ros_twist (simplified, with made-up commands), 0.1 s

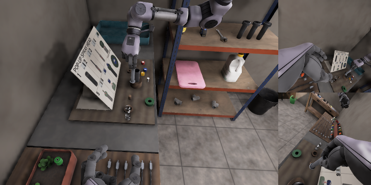R 381 -315 1081, 0 0 -100, 21 98 0, 10, tips 15 33 124, 21 58 126, 5 59 125, -12 42 56, -27 39 52. L 431 192 1230, -24 -88 -42, -97 26 0, 52, tips 15 -14 125, 23 -80 126, 5 -81 125, -11 -40 66, -27 -37 60. Base. Camera 409 322 1563, -7 -68 -73, -100 5 4

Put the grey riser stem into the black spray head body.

right_twist: {linear: {x: -0.024, y: -0.112, z: 0.058}, angular: {x: -0.05, y: -0.06, z: 0.28}}
right_gripper: {position: 0.000}
right_thumb: {thumb_x: 0.000, thumb_y: 0.000, thumb_z: 0.000}
right_index: {index_x: 0.000, index_y: 0.000, index_z: 0.000}
right_middle: {middle_x: 0.000, middle_y: 0.000, middle_z: 0.000}
right_ring: {ring_x: 0.000, ring_y: 0.000, ring_z: 0.000}
right_little: {little_x: 0.000, little_y: 0.000, little_z: 0.000}
left_twist: {linear: {x: 0.000, y: 0.000, z: 0.000}, angular: {x: 0.00, y: 0.00, z: 0.00}}
left_gripper: {position: 0.052}
left_thumb: {thumb_x: 0.000, thumb_y: 0.000, thumb_z: 0.000}
left_index: {index_x: 0.000, index_y: 0.000, index_z: 0.000}
left_middle: {middle_x: 0.000, middle_y: 0.000, middle_z: 0.000}
left_ring: {ring_x: 0.000, ring_y: 0.000, ring_z: 0.000}
left_little: {little_x: 0.000, little_y: 0.000, little_z: 0.000}
cmd_vel: {linear: {x: 0.000, y: 0.000}, angular: {z: 0.00}}
